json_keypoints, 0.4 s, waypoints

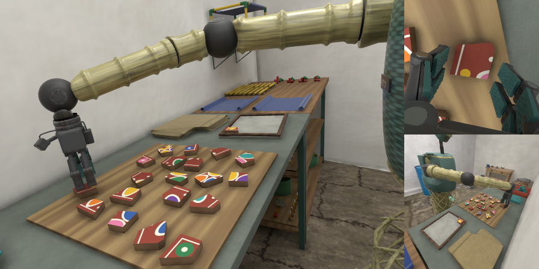R 909 146 58, 0 0 -100, 74 -67 0, 70. Base. Camera 328 579 344, 41 -86 -31, -91 -38 -13
{"arm": {"points": [909.6, 146.8, 178.2, 875.9, 176.5, 58.2, 942.2, 116.1, 58.2]}, "base": [0.0, 0.0, 0.000]}

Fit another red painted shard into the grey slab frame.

{"arm": {"points": [908.6, 144.9, 157.7, 875.1, 174.6, 37.7, 941.3, 114.2, 37.7]}, "base": [0.1, 0.0, 0.000]}
